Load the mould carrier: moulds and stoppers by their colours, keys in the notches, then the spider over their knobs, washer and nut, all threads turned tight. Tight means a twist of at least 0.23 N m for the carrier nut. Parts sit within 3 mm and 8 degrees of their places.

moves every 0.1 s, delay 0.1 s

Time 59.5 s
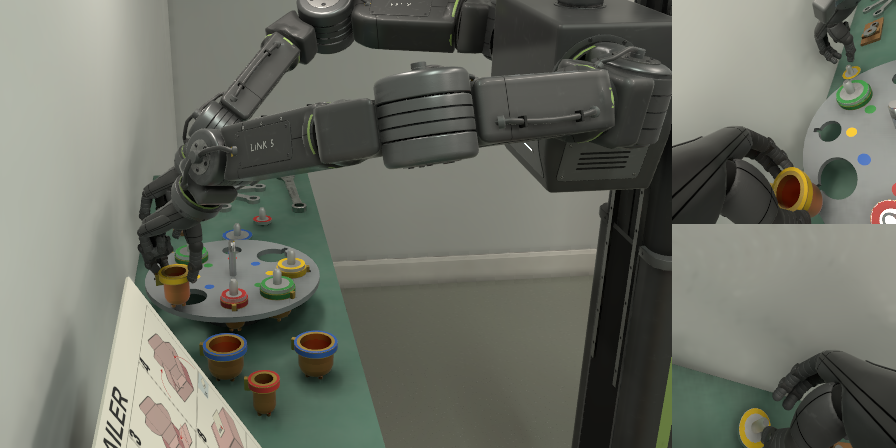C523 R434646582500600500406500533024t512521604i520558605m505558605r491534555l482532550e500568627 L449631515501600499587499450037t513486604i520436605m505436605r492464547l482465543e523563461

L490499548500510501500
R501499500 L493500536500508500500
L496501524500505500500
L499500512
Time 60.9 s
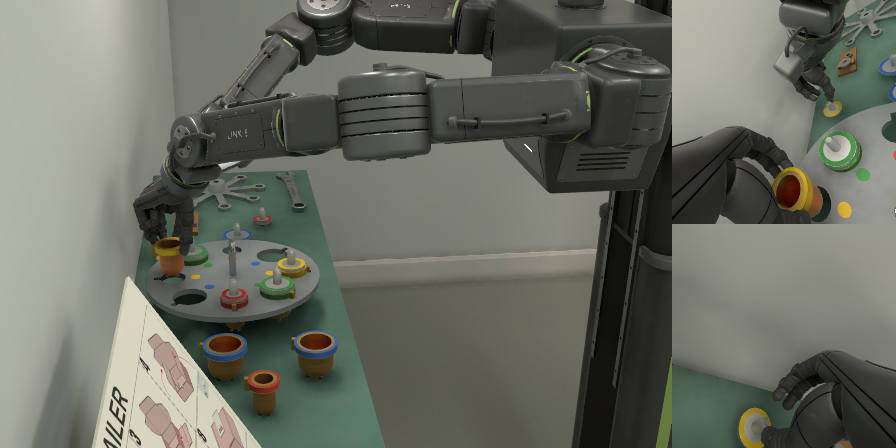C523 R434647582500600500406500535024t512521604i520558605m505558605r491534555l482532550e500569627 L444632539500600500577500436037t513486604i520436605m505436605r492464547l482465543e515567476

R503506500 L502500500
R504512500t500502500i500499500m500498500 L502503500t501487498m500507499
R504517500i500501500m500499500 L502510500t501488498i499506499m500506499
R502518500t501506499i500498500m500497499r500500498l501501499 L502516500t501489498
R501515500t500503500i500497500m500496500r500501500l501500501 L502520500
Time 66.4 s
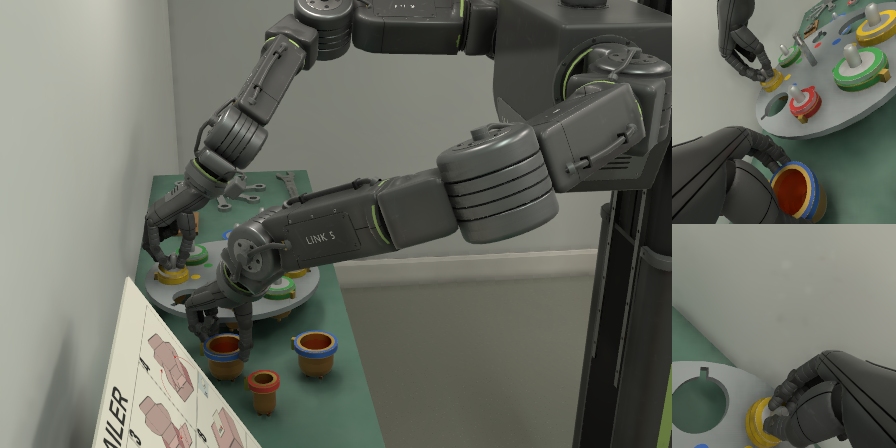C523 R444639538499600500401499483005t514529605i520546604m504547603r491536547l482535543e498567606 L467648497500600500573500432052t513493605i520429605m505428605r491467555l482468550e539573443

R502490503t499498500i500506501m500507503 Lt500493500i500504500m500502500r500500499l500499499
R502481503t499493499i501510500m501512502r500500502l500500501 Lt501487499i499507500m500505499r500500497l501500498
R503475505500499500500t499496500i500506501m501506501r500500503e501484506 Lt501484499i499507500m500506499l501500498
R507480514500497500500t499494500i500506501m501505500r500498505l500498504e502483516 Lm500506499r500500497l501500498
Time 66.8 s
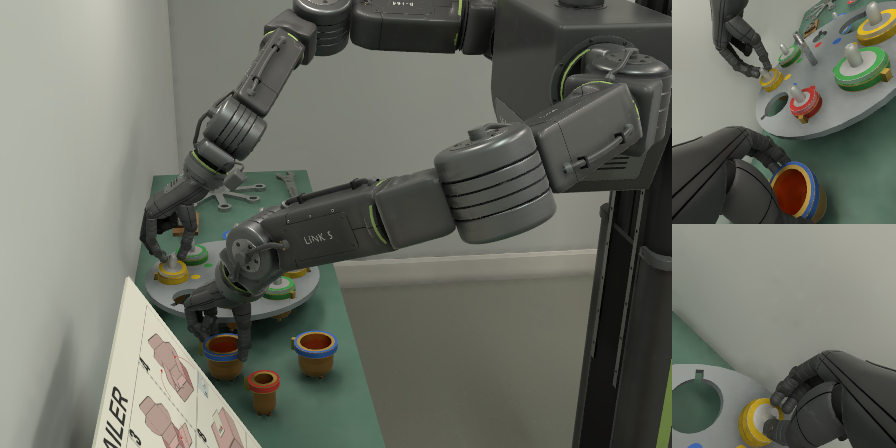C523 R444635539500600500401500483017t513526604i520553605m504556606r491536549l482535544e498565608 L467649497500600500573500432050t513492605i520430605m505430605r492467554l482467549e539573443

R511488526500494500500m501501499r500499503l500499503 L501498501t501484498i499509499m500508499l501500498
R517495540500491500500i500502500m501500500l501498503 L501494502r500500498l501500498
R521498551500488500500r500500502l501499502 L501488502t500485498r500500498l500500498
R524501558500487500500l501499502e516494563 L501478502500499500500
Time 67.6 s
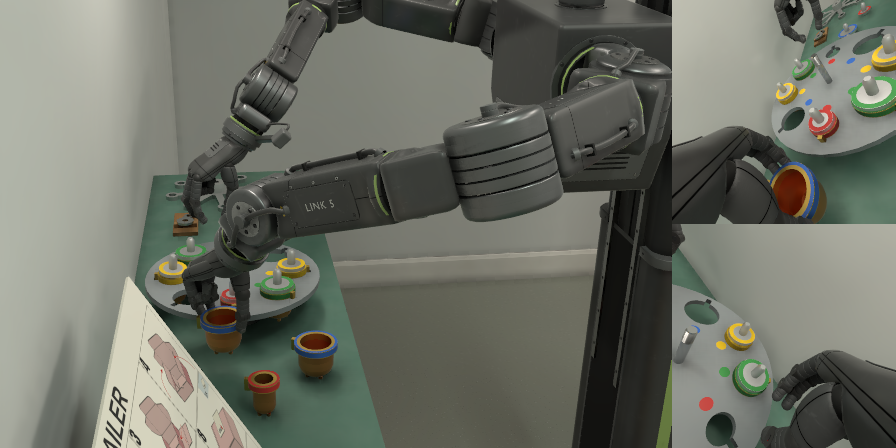C523 R456633567499600500408499461024t513521605i520557605m506558606r491535554l482532549e506558640 L467639498500600500575500434049t513492605i520431605m505430605r492467549l482467544e540568442

R520535548500489499500r500499501l500501501e525525542 L486469527500474500500t501484498i500508499r500499499l500499499
R516530537500492500500 L484480531500469500500
R512522525500494500500 L483488534500467501500
R507511513 L482495534500466501500
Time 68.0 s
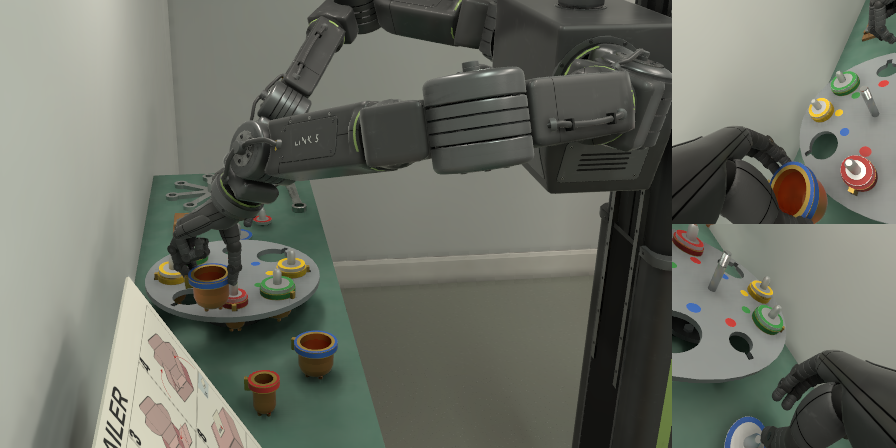C523 R462644584500600500414499449024t513521605i520557605m506557606r491534555l482533550e515566656 L462628507501600499591499458049t513492605i520431605m505430605r492466548l482467544e535560448

R503505506 L482499534501466501500r499499499l500499500
L484504532501468501500
L486509528500471501500
L491512521500478501500
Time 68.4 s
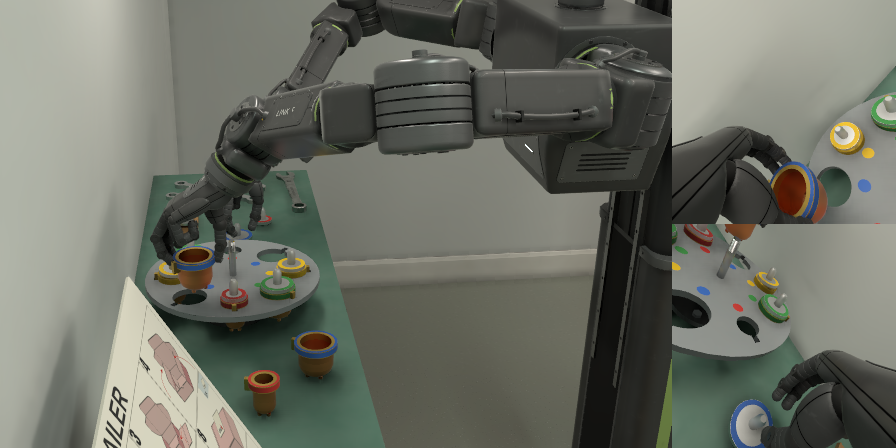C523 R464647588500600500415500447024t513521605i520557605m506557606r491534555l482533550e517567658 L455628520500600500600500503049t513492605i521431605m505430605r491465548l482465543e524560461

L494511514500486501500
L498507507500493500500
L500503503500497500500
hold
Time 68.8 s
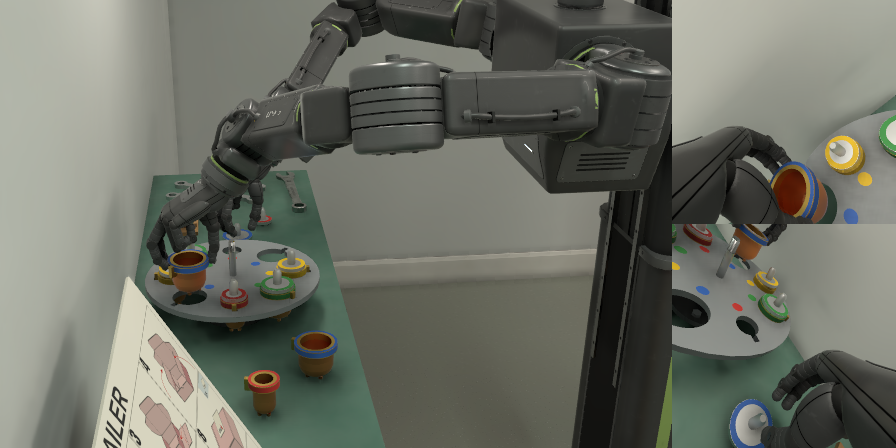C523 R464647588500600500415500447024t513521605i520557605m506557606r491534555l482533550e517567658 L452632525500600500598500520049t513492605i521431605m505430605r491465547l482465543e518563470

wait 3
R501499499
R501499498 L501499497
Lt502484498r500499499l500499499
R502499498
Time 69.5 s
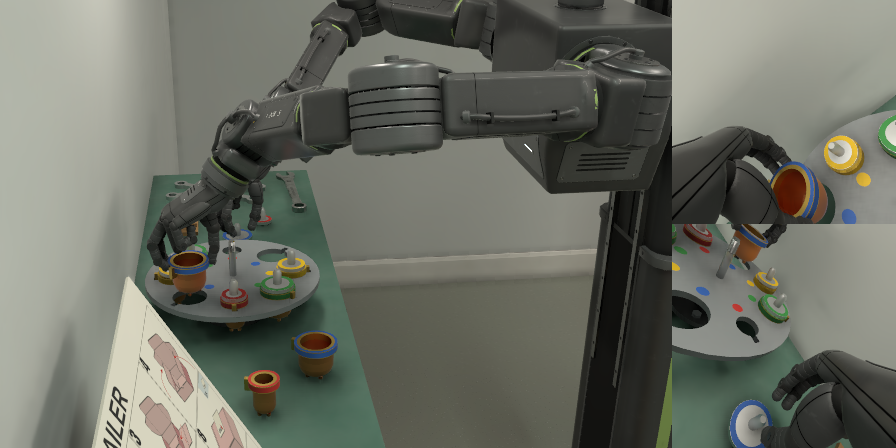C523 R464647588500600500415500447024t513521605i520557605m506557606r491534555l482533550e517567658 L452632525500600500598500520049t513492605i521431605m505430605r491465547l482465543e518564471

hold
hold
hold
R503506500 L502500500
R504513500t500502500i500498500m500498500 L502503500t501487499i498507500m500507499r500499500e499500502
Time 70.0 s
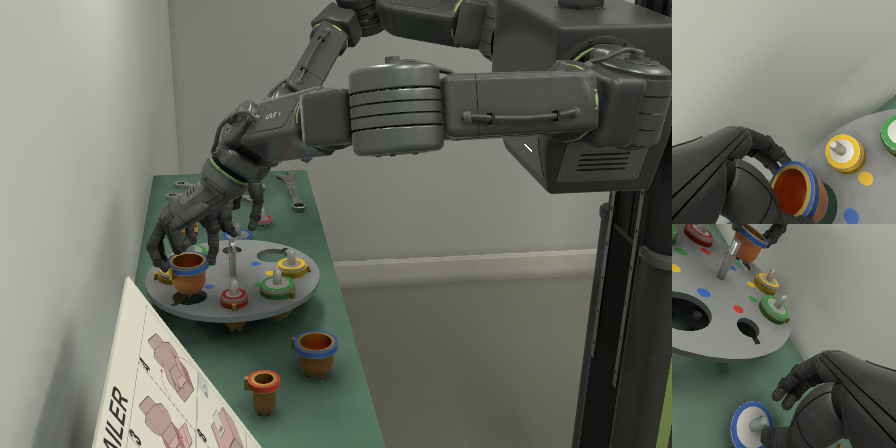C523 R464647587500600500415500447024t513521605i520557605m506557606r491534555l482533550e516567658 L452632524500600500598500520049t514492605i521431605m505430605r491464547l481464542e518564470

R504518500t500505499m500497499 L502510500m500506499e498505503
R503518500t500503500i500498500m500497500 L501516500t500488499i499506500e497507505
R502516500t500504500i500495500m500495500 L501520500t500489499
R501511499t500503500i500495500m500495500 L501520499m500505499
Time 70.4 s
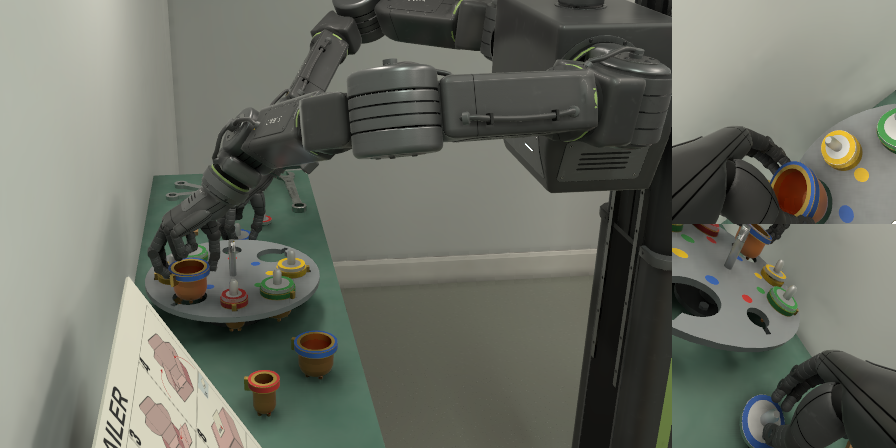C523 R465652587500600500415500447018t513524604i520556605m506555605r491534555l482533550e516571658 L452635525500600500598500520049t514492605i520430605m505430605r491464547l481464542e517565471

R501506499t500504500i500494500m500494500 L502517499
Rt500504500i500494500m500495500 L502513500t500492500i499505500m500504499
R502501500t500504500i500494500m500495500 L502508500t500497500i500502500m500502500
Rt500505500i500494500m500500499 Lt500501500i500499500m500499500
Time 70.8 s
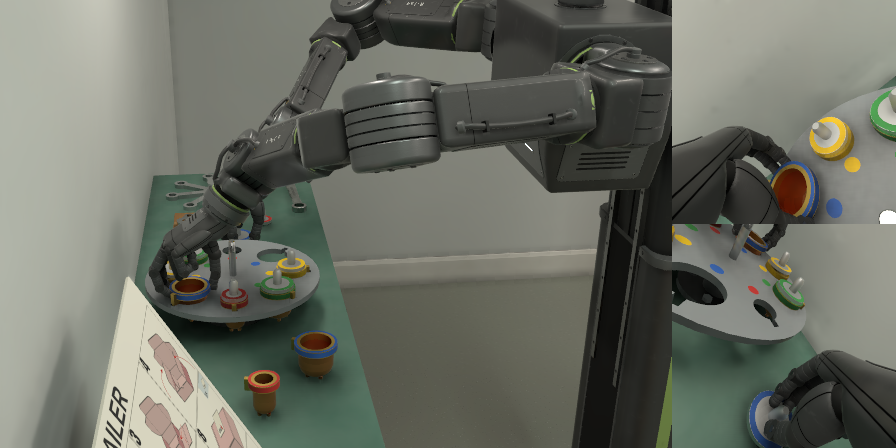C523 R465655587500600500415500447009t513528604i520549606m506549606r491534555l482533550e515572657 L452642525500600500598500520050t514492605i520430606m505429605r491464547l482464542e517569472

Rt500502499i499498499m500498499 Lt500502500i500499500
Rt500506498i499497498m499496498r500500499l501500499 Lt500502500i500498500m500498500
Rt501510496i498496497m499493497r500500497l501500498 Lt500503500i500498500m500498500
Ri499496498 Li500498500m500497500
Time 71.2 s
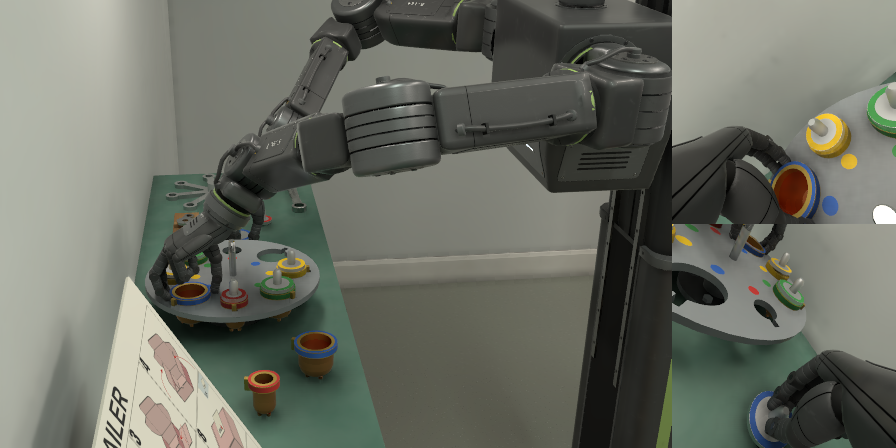C523 R465655587500600500415499447006t513529605i520546606m506549605r491534555l482533550e515573657 L452643525500600500598500520053t514493605i520428606m505428605r491464547l482464542e517569472

Ri499496499l501500498
R501500500r500500498l501500498 L501498499t500503500i500498500m500496500r500500501l500500501
R501495500t501508498m500494498r500500498 L501493499t499503500i500498500m500496500r500501504l500501503
R501489500501499500500r500500498l500500498 L501486499t499502500r500501503l501502505
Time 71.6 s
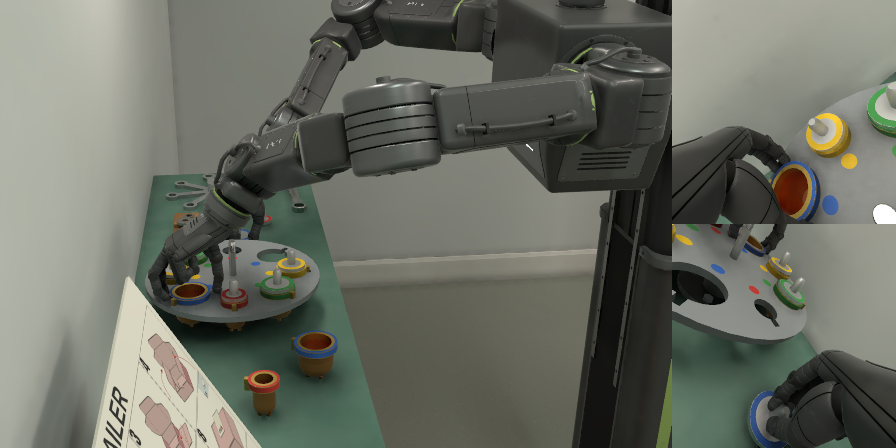C523 R465655587500600500415500447004t512530604i520546605m505548605r491534552l483533547e515573657 L452643525500600500598500520060t514497605i520425606m505424605r491464547l481464543e517569472

R500476496 L501476499m501500500r500502505l500501503
R499465490500498500500r500500498l500500498 L504470496501499500500t499498500i500502500m500503500r500502506l501502505
R497457478500495500500e492472489 L509474487501495500500t499496500i500504500m500505500e507484489
R495457466500492500500e486470479 L515484476500491500500m500505500e510487483
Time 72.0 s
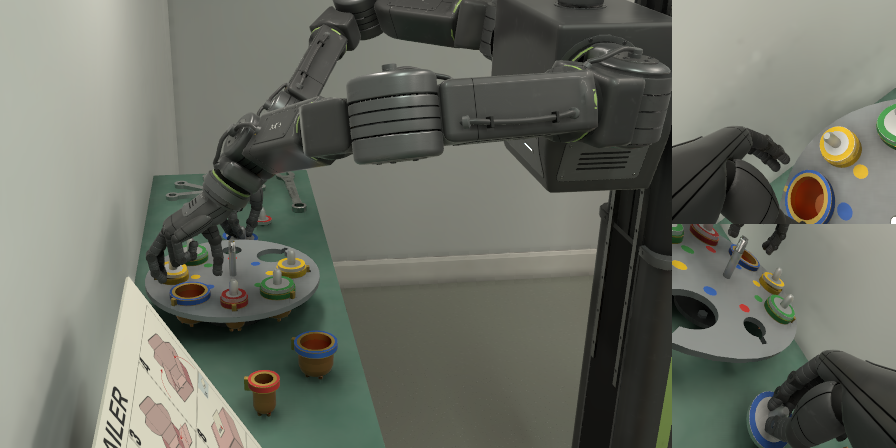C523 R464649586500600500416500446004t513530604i520546605m505547605r492533550l482533545e516569657 L452636524500600500598500521061t513498605i520425606m506423605r492466553l482466547e518566470

R493464455500489500500t500509497r500501498l500501499e480474468 L523493463500486500500t500496500i500504500m500505500e515491475
R491474447500488500500e477481460 L529498453500483500500t500496500i500504500m500504500e520495468
R490485443500487500500e475489453 L533499446500480500500e524495465
R490493441500486500500e476495450 L535499444500479500500i500501500e526489468
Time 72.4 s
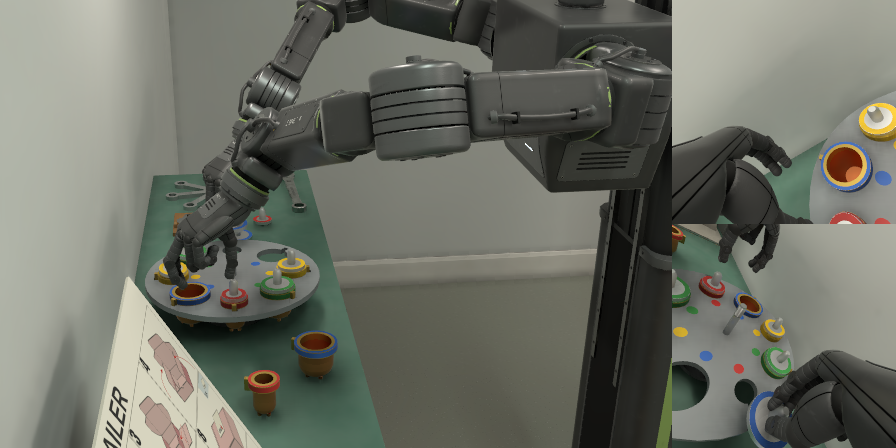C523 R461635569500600500425500434004t513530604i520546605m505548605r492534548l482534544e510559648 L461632511500600501593500538050t513492605i520430606m505430605r492467556l482468550e523562462

R490498440500486500500e478500448 L536500443500479499500t500494500i499503500m500504500r500499498l500499499e528490469
R490499440499486500500e481505447 L536503444499479499500t500500499i500501500m500501500r500499500l500499500e529495470
R490499441499486501500 L534510447499480499500t500500499i500499500e528503472
R490500442499486501500 L530518452499481499500t500502500i500499500r500500501e523509478
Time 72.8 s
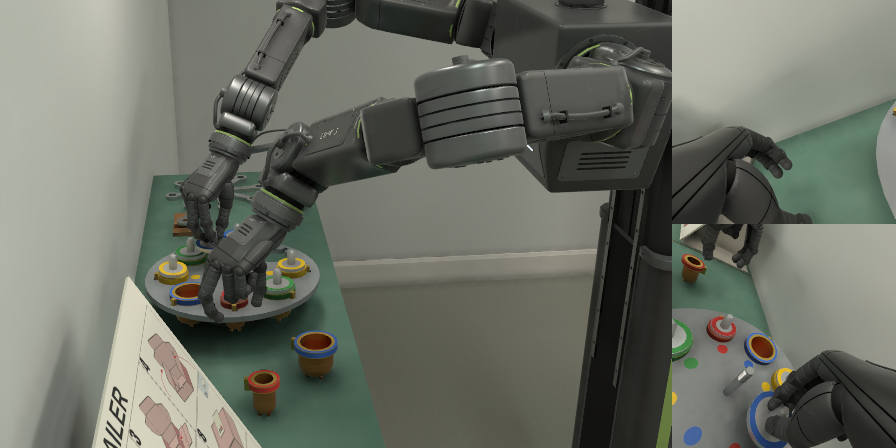C523 R457634548501600501437501422004t513530604i520546605m505548605r492534548l482534544e502558629 L473633490499600501580500560045t513489604i520432606m505432605r492466555l482467550e533559449

R490500446499487501500 L523520464500486499500m500499500
R492502452499489500500 L516517476500490500500
R494505465500491500500 L509510488
R496508478500494501500
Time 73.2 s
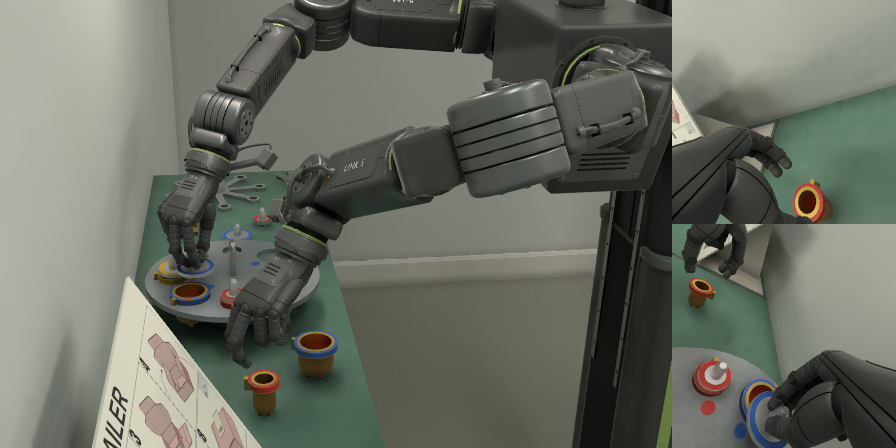C523 R453634528501600500450501413004t513530604i520546605m505548605r492534548l482534544e498564613 L480639478500600501569500573047t512491605i520431606m505431605r492466556l482467550e541562442

R498507490
Rt499509497r500501499l500501499
hold
hold
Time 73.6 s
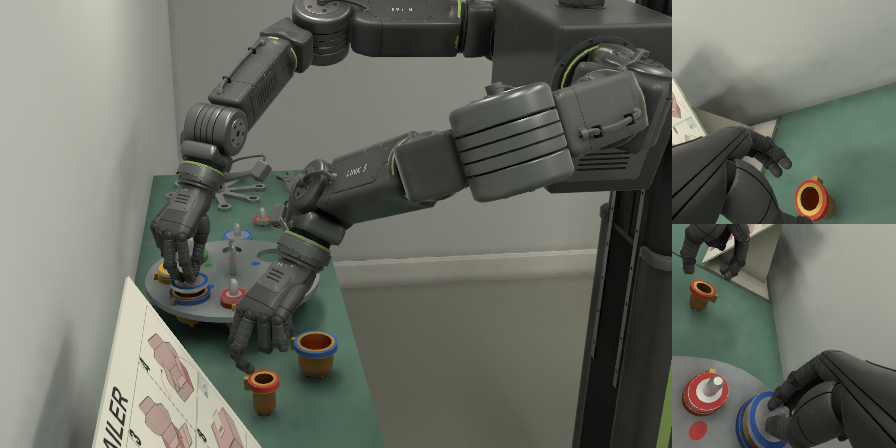C523 R452637524500600501453501411004t513530604i520546605m505548605r492535547l482535543e498569606 L481640477500600500568500573047t512491605i520431606m505431605r492466556l482467550e542563442

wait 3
R501499502 L500499502
hold
hold
L501499502
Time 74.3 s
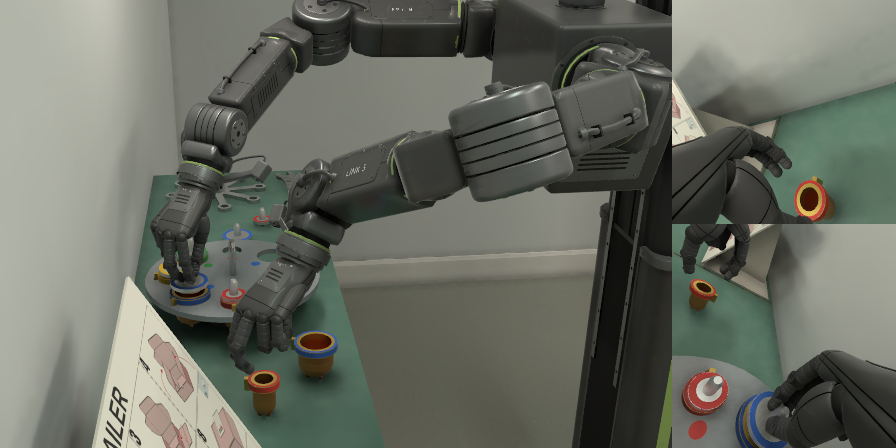C523 R452637524500600501453500412004t513530604i520546605m505548605r492535547l482535543e498569607 L481640477500600500568500573047t512491605i520431606m505431605r492466556l482467550e541563442

hold
hold
R501501501t499512496i499494498m500493497r500501500 L501506501
R501503501499500500500t499513495m500492496 L501513502499500499500
R501506501t499514495 L501517502
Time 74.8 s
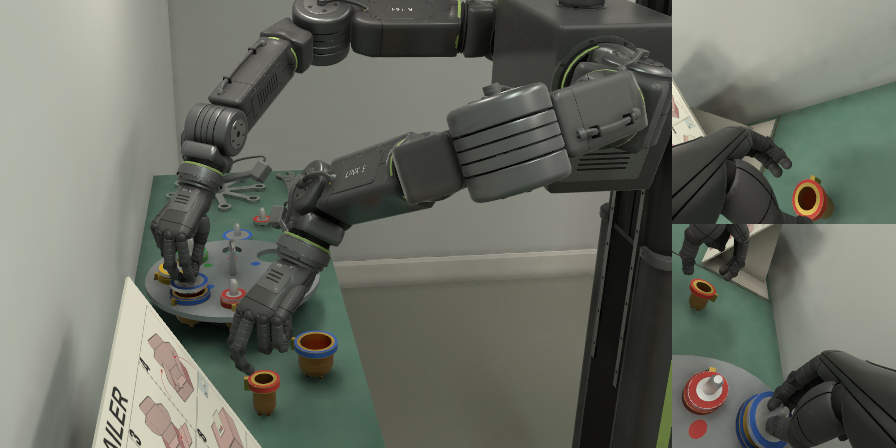C523 R452637524500600500453500412004t513530604i520545605m505548605r492535547l482535543e498569607 L481640477500600500568500573047t512491605i520431606m505431605r492466556l482467550e541563442

R501507501m499492496 L501518501t500497500i500503500m500503500
R501508501 L501515501i500501500m500501500
R501509501t500510496i499497498m499494497 L501511501t501492499i500503499m500504499r500500498l500500499
Rt500504499i500499499m500498499 L500506501t500496500i500505500m500504500r500501500l500501500
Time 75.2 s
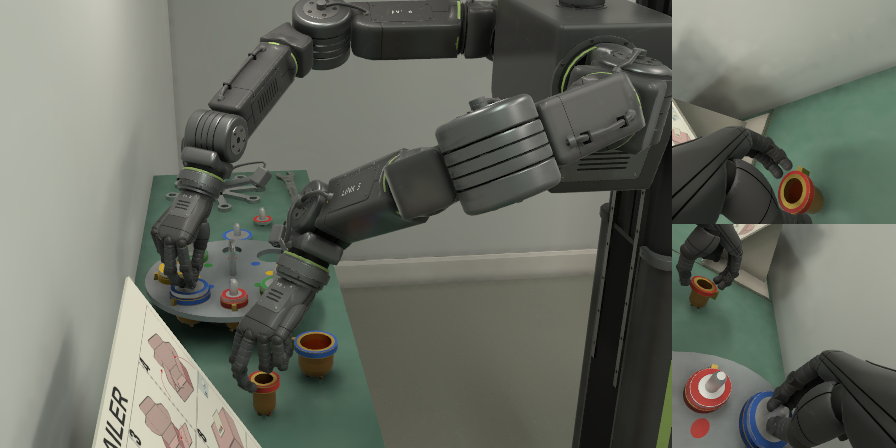C523 R452639524500600499453499412003t512530604i520545605m506548605r492536547l482535543e498570607 L481647478501600500568500573043t513488605i520433606m505433605r492466556l482467550e539566443

R501505501t500499500i500501500m501501500 Lt500496500i500505500m500505500
R501502501i500501500m501502500 Lt500497500i500505500m500504500r500500501
R501499501 Lt500496500i500505500m500505500
R501494501t500498500i500502500m500502500 Lt500498500i500502500m500501500
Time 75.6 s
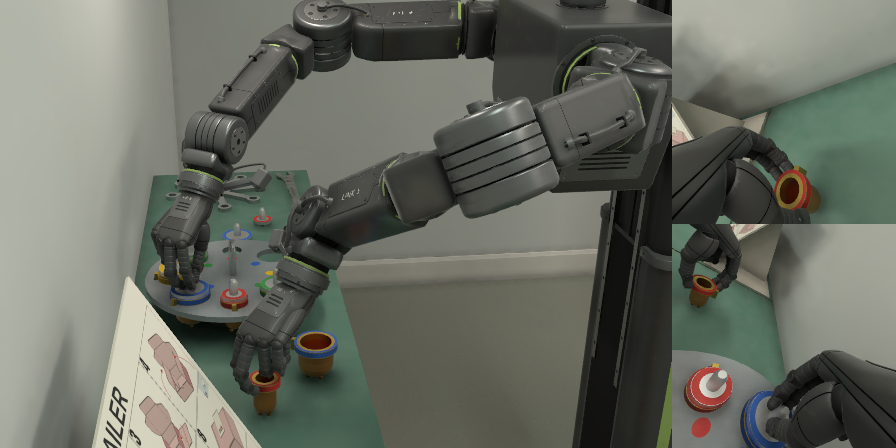C523 R452640524500600500453500412006t512529604i521546605m506549605r492536547l482535543e498571606 L481648478501600500568500573034t513484604i520438605m505437605r492466556l482468550e538567444

R501487501t500494500i500506500m500505500 Lt500492499i500503499m500503499r500500498l500499499
R502478502t500492500i500511500m499507500r500498502l500499501e500486502 Lt501486497i499506498m500505498l501500498
R503475506t500496500i499506500m499503500r500498505l500498504 L502499501t501485497m500506498r500500497l501500498e497498503
R504480516500501500500t500496500i499506500m499504500r500499505l500499503 Lt501485497i499508499m500508498l501500498
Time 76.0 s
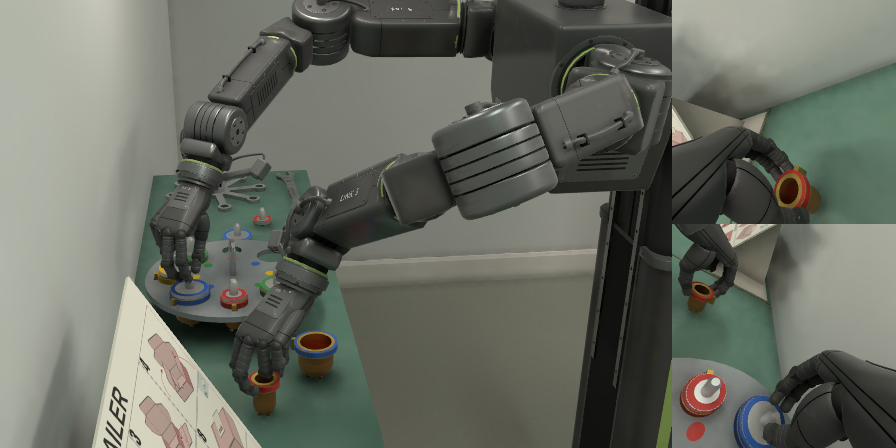C523 R452636524500600500453500412016t512524604i521552605m506554605r492535547l482535543e498569607 L481649478501600500568500573032t513483604i520439605m505438605r492466554l482467549e539567444

R505488528500502500500t500499500r500500503l501498503 L501498501r500500498l501500498
R508496543500503500500r500500502l501499504 L501493501r500500498l501500498
R510498555500504499500r500500502e507489547 L501485502r500500498l500500498
R512499562500505499500e512488554 L500472506500501501500
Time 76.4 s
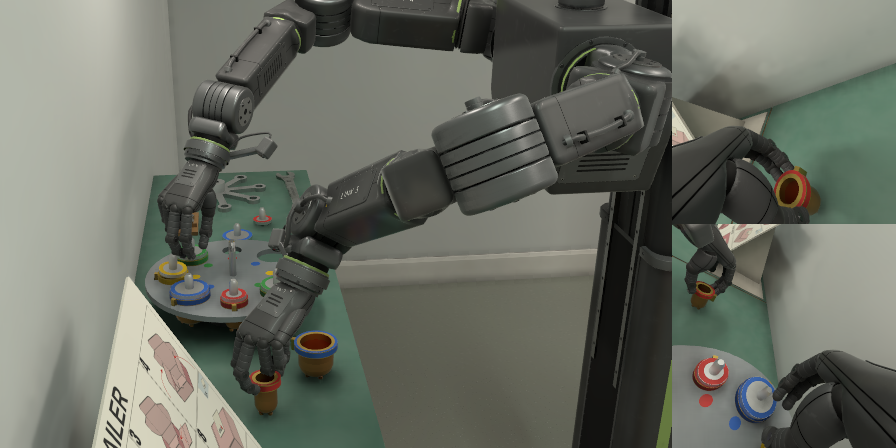C523 R454631535499600500451500413024t512521604i520558605m505558605r492534553l482532548e498563616 L481648478501600500568500573031t513483604i520439605m506439605r492466551l483467546e539566444

R513499565500505499500r500500502e516490555 L499460512500504501500r500500498l500500498
R513500566500505500500e519494554 L496452522500510500500e500473504
R513501566501505500500e523497553 L494450532500515500500e496466510
R513500566501505499500e526499552 L492451540500518500500r500499498l500499499e492467515
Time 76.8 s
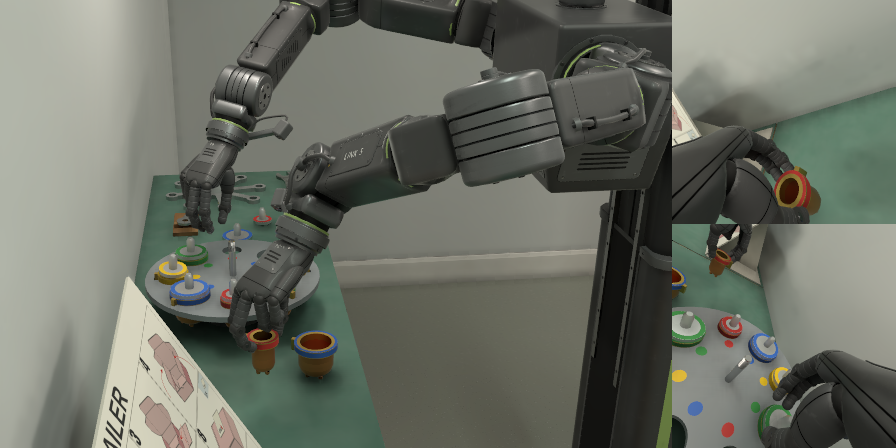C523 R458631558499600499446499416024t512521604i520558605m505558605r492534555l482532550e504559636 L480634483500600500573500568031t513483604i520439605m506439605r492466549l482467544e540560443

R513500566500505499500e530502550 L491456545500520500500e490472517
R512500566500504499500e533504548 L491464547500522500500e488480518
R512501565501504500500 L491474548500523500500e485486520
R513502565501505500500e539513544 L491485548500523500500e483492521
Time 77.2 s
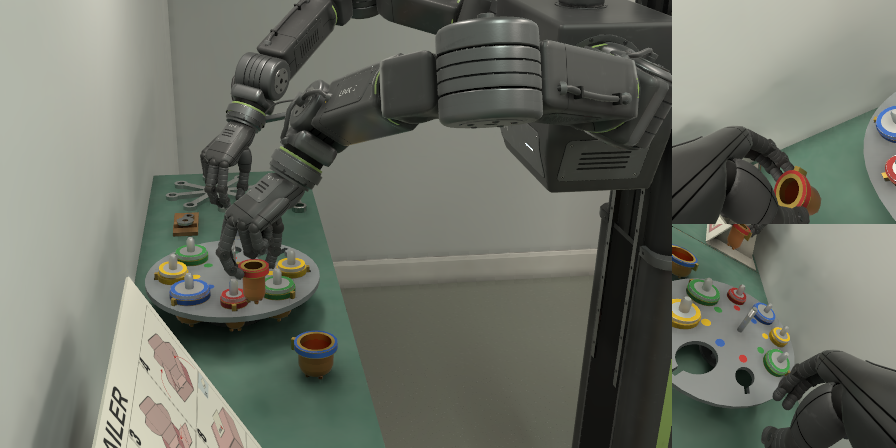C523 R462631582500600499441499419024t512521604i520558605m505558605r492534555l482532550e515559655 L476619499500600500588500547031t513483604i520439605m506439605r492466548l482466543e537549449

R513505564501505500500e542519541 L490494548500522500500r499499499l500499499e480497523
R512513563500505499500e540521535 L490498549500523500500e480500523
R511522561500504499500e536518527 L490499549501523500500e480505523
R511530556501504500500 L491500548501523500500e481507522
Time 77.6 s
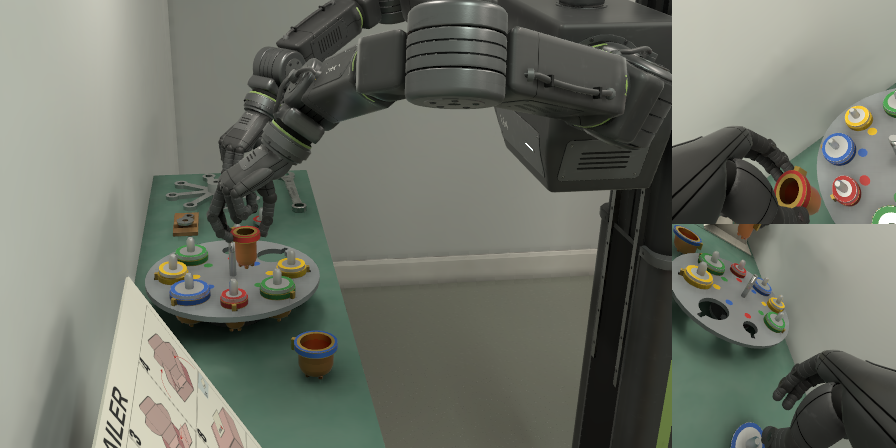C523 R466634604500600499436499423024t512521604i520558605m505558605r492534555l482532550e530564670 L472616516500600499598500520031t513483604i520439605m506439605r491465547l482465543e530547457

R510534549501504500500 L491500547501522500500e482507523
R508529538 L491500547501522500500e482506525
R505521526500502500500 L491500548501523501500e483505527
R503511514 L491501548501523501500e483506529
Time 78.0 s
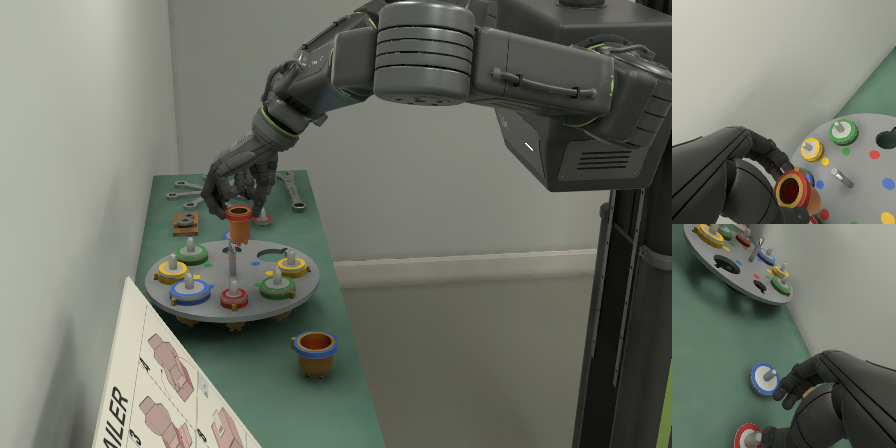C523 R469645621500600499433500426024t512521604i520558605m505558605r492534555l482532550e540570676 L469617534501600499600499493031t513483604i520439605m506439605r491465547l482465543e524549465

R502504505501501500500 L491503547501523501500e484508529
L490510546501522500500e484513529
L491519545501522500500e483519532
L492529540501519500500e484525531
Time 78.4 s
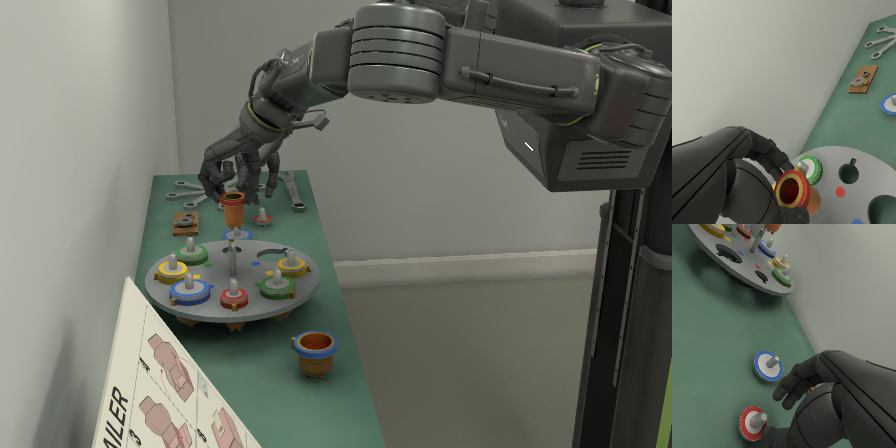C523 R470647624500600500432500427024t512521604i520558605m505558605r492534555l482532550e541570677 L465619552501600499594499465031t513483604i520439605m506439605r491465547l482465543e518551476

L494534532501515501500e487527526
L496530519501510501500e491522519
L499522509
L501512502
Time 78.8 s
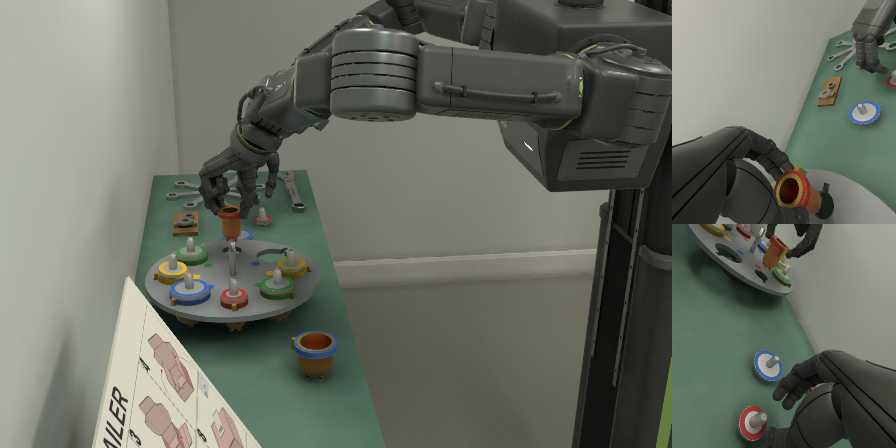C523 R469647624500600500432500427024t512521604i520558605m505558605r492534555l482532550e541570677 L463630563501600500586499449031t513483604i520439605m506439605r491465547l482465543e513559485

hold
hold
hold
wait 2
R501499498 L501499498
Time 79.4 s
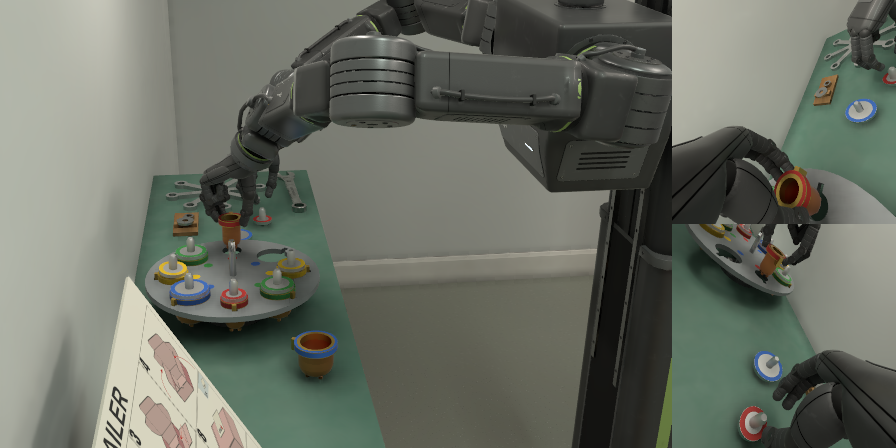C523 R469647624500600500432500427024t512521604i520558605m505558605r492534555l482532550e541570677 L463632563500600500585500448031t513483604i520439605m506439605r491465547l482465543e513561486

R501499497 L501499497
hold
R502499498 Lt502485496r500499500
hold
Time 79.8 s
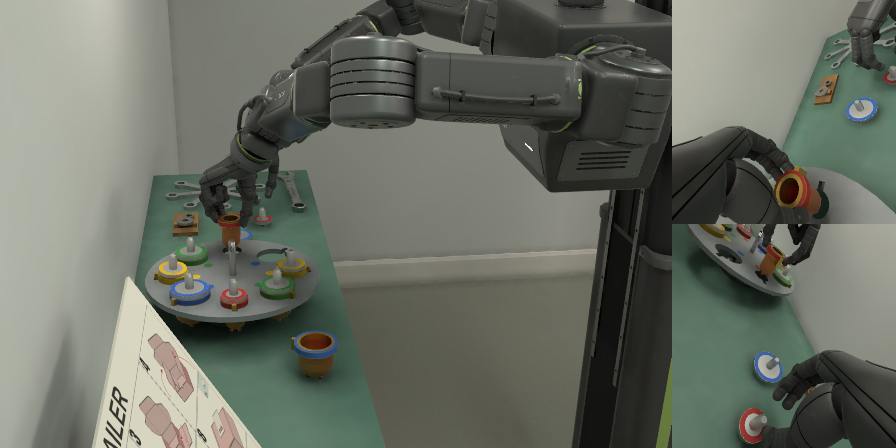C523 R469647623500600500432500427024t512521604i520558605m505558605r492534555l482532550e541570677 L463632563500600500586500448031t513483604i520439605m506439605r491465547l482465543e513561486

hold
hold
R502506499 L502501499
R503512499t500502500i500499500m500498500 L502504499t501487498i499507499m499506499
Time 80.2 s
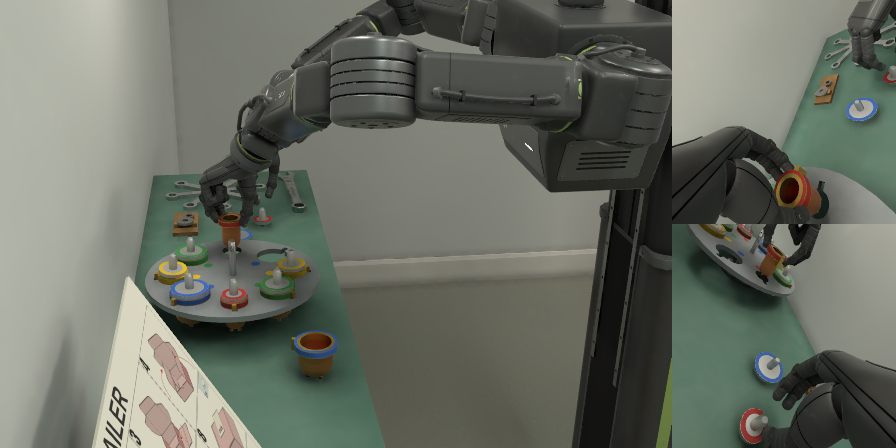C523 R470647623500600500432500427024t512521604i520558605m505558605r492534555l482532550e541570677 L463632563500600500586500448031t514483604i520439606m506439605r491464547l482465543e513561486

R503517500t501502500i500500501m500499500 L502510499t500488498i499506499
R503518500t501506499i500498500m500497499r500500499l500501499 L501515499t500489498
R502515499t500503500i500496500m500496500r500500501l500500501 L501519499
R502511499t500503501i500494500r500500501l500500501 L501521499t500489498m500505498
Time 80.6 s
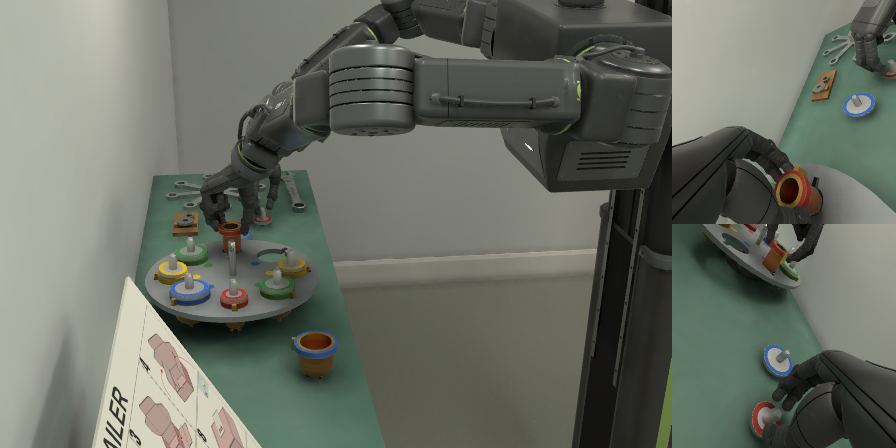C523 R470653623500600500432500427019t513525604i520557605m505556605r492534555l482533549e539572676 L463636562500600500586500448032t513483604i520439606m505439606r491464547l482465543e512563486

R501506499t500502501m500496501 L501518499t500490498i500506499
Rt500503500i500495500m500496500 L502514499t500492499i500504499m500504499
Rt500501500i500495500m500495500 Lt500497500i500501500m500501500
Ri500494500m500495500 L501503499t500501500i500499500m500499500
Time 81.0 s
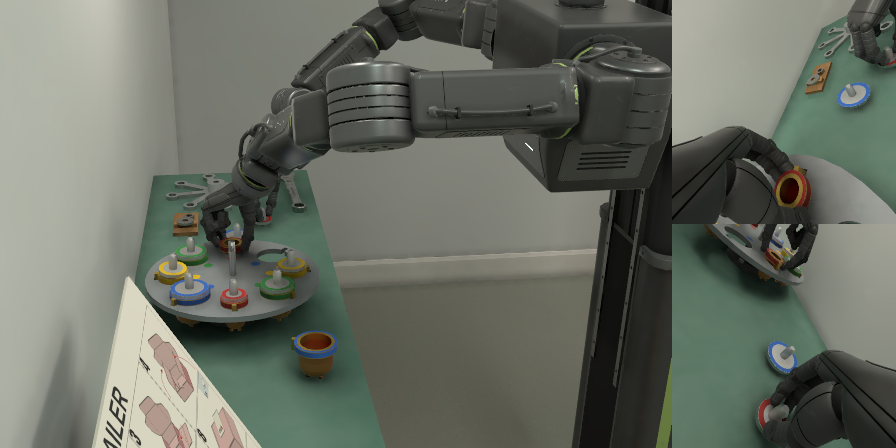C523 R470655623500600500432500427013t513526605i520552606m505551605r492534556l482533550e538573675 L463642562500600500586500448032t513483604i520439606m505438605r491464547l482465543e512568487

Ri500494500m500495500 Li499499500m500499500
Ri500494500m500501500 Lt500502500i499498500m500498500
Rt500505499i500499499m500499499 Lt500502500i500497500m500498500
Rt501510497i499498498m500497498r500500498l500500498 Lt500503500i500497500m500497500
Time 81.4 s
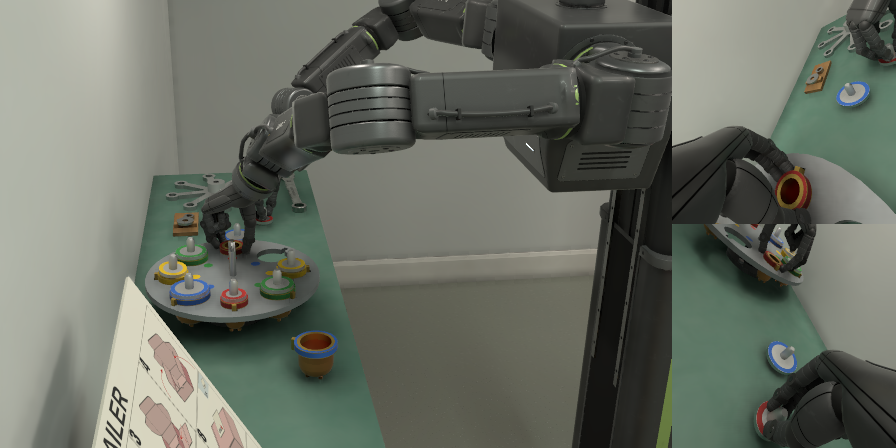C523 R470655623500600500432500427007t513526605i520545606m505547605r492534556l482533550e538573675 L463643562500600500586500448036t513485605i519437606m505437605r491464547l482465543e512569487

Rt501512496i499497498m500495498l501500498 Li500496500m500497500
R501500499i499496498r500500497 L501499500t500502500i500496500m500496500
R501497499i499495498l501500498 L501493500t500502500i500495500m500496500r500502502l500500502
R501492498m499495498r500500498 L501485499t500502500i500495500m500496500r500503503l500501503
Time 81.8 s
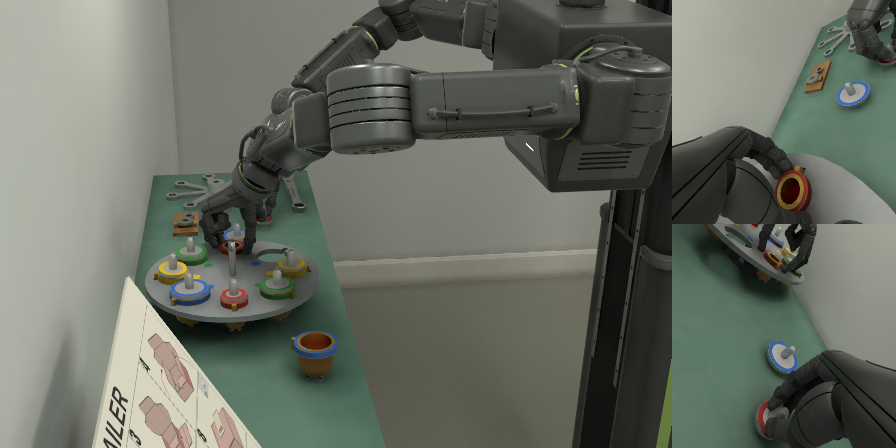C523 R470655623500600500432500427005t513529604i520545605m506547605r492534553l483533548e538573675 L463643562500600500586500448042t513488605i520433606m505433605r491464547l482465543e512569487

R501482493r500500498l500500498 L502472498t500507500i500493500m500493500r500501505l501502505e501480499
R500473485 L504462495500498500500t500511500i500491500m501491500r500500503l500501503
R498468471r500500498l500500498 L508462487500494500500r500500502l500500503
R497467458 L513470477500490500500r500500502l500500502
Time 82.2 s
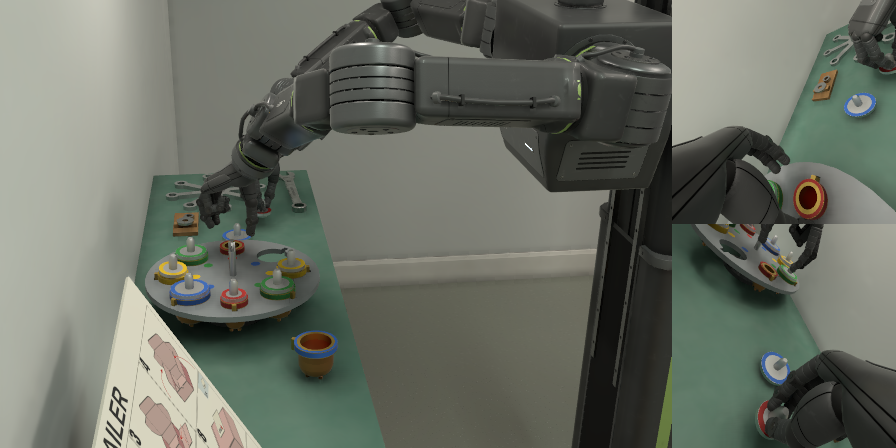C523 R470650621500600500432500427004t513529604i520545605m505546605r492534551l483533546e539571676 L463635562500600500586500449056t513494605i520425606m505426605r491466552l482467547e513563486

R495468446t500506499i499497499m500497499r500500498l500501498 L519482464500485500500m500499500
R494472440r499501498 L524491455500481500500r500500502e514489466
R494480437 L527497449500478500500r500500502l501500501e516493465
R494487435l500501500 L528499447500477500500e518494465
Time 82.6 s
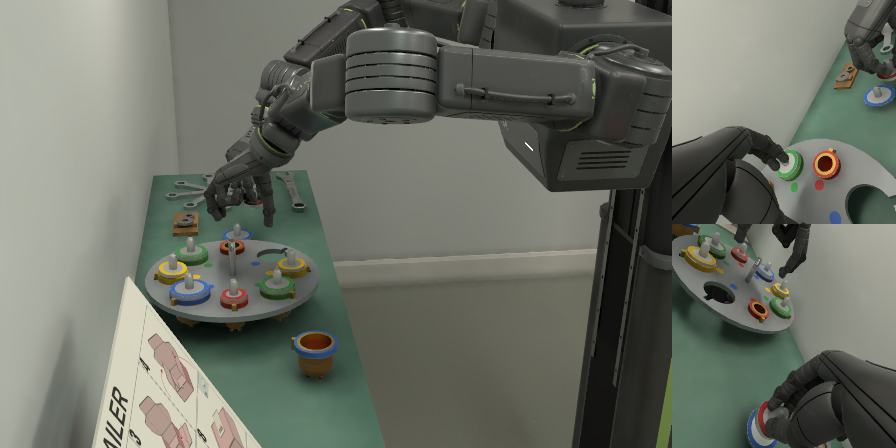C523 R467638601500600500432500427005t513529605i520545605m505546605r492534549l482534544e531567671 L470627549500600500594500467065t513499605i520422606m505422605r492466554l482467549e517557475

R494493434 L529500446499477499500
R494496434 L529500446499477499500
R495499438t501508498i499496499m500496498r500501500e464499456 L529500446499477499500
R495499443t501509497i499495498r500501499l500501499 L529501446500476500500e525501467
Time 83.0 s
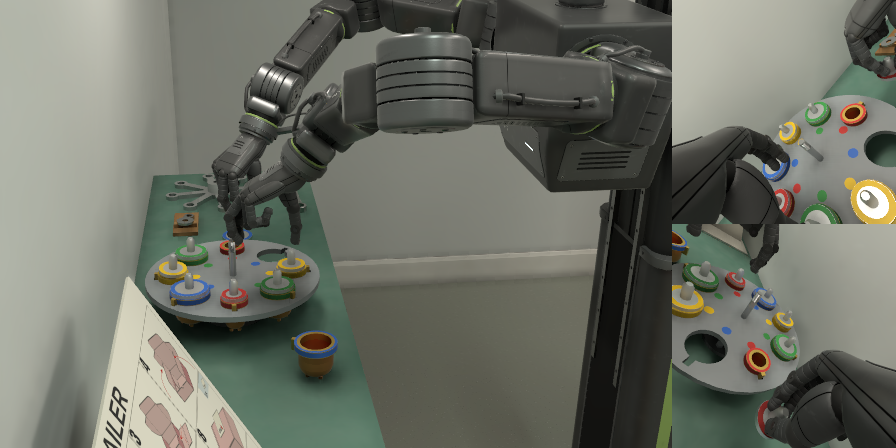C523 R465636581501600501432501427005t513529605i520545605m505546605r491535548l482534544e517566658 L479627532500600500600500491065t513499605i520422606m505422605r492466555l482467550e524555462

R496499457m500495498 L529506447500476500500e525504469
R498500471r500501499 L529513448499477500500e524509471
R500501485 L528524451499478499500e522516474
L525530455499480499500e520520478
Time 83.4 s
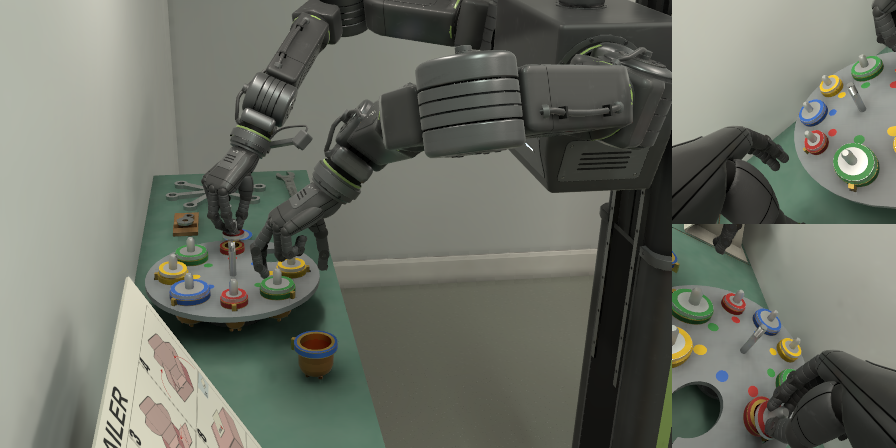C523 R463636564500600500432501427004t513529604i520545605m505546605r491536548l482535543e508565645 L488628513499600501598501520065t513499605i520422606m505422605r492466555l482467550e533557450

L520529465499484499500e515517483
R501499501 L514522477499489500500
L508512488
L503505496
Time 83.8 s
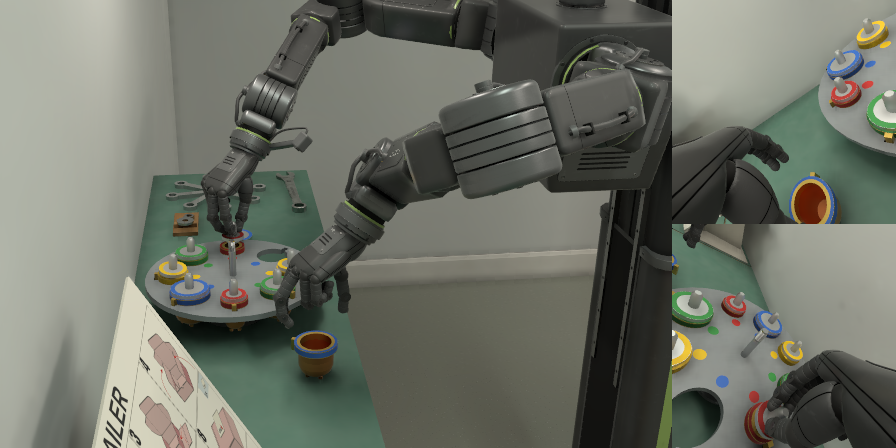C523 R463636562500600500432500427004t513529604i520545605m505546605r491536547l482535543e507565644 L496639499500600500591500541065t513499605i520422606m505422605r492466555l482467550e539563443

L501501499
hold
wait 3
R501500501 L501499502
R501500502
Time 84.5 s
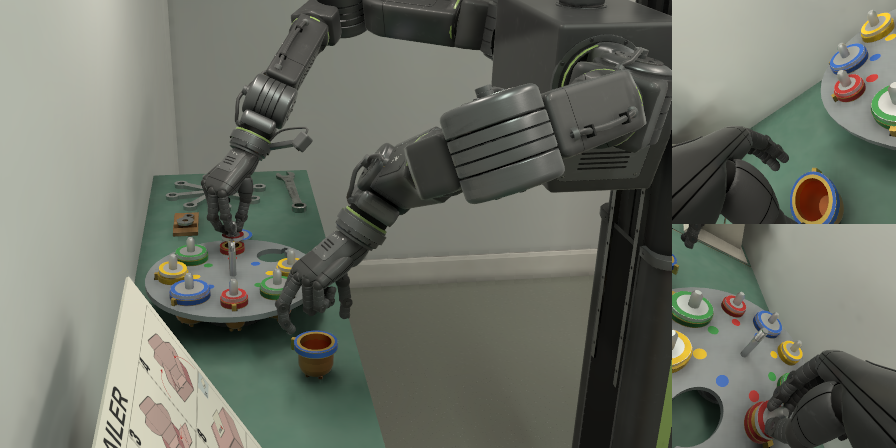C523 R463636563500600500432500427004t513529604i520545605m505546605r491536547l482535543e507565644 L496640498500600500591500542065t513499605i520422606m505422605r492466555l482467550e540564443

hold
R501499501
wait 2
R500502498t501513496i498494498m500493496 L501507501
R499504497t501514495 L500514502501500500500
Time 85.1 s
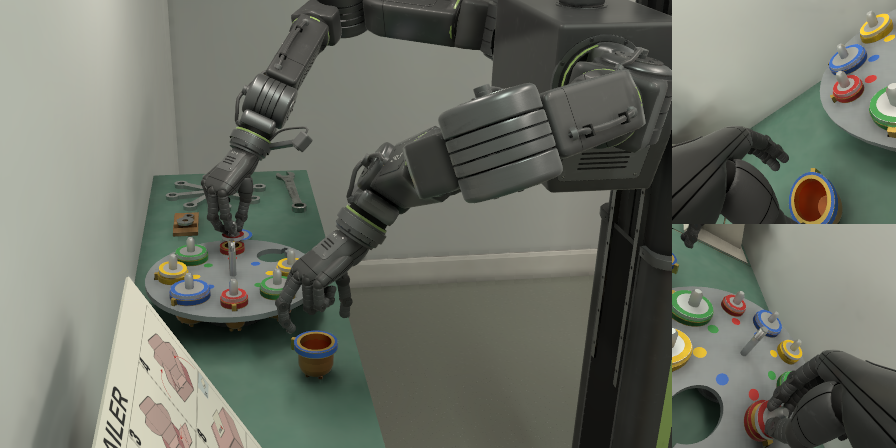C523 R463636563500600500432500427004t513529604i520545605m505546605r491536547l482535543e507565645 L496639499500600500591500542065t513499605i520422606m505422605r492466555l482467550e539564443

R499507497m500492496 L500519501
R500508498 L501519500t500498500i500501500m500503500
R501509500 L501516500t500496500i500503500m500504500
R501509500t501511497i499495498m499494497 L502512501500500500500t500496500i500503500m500505500
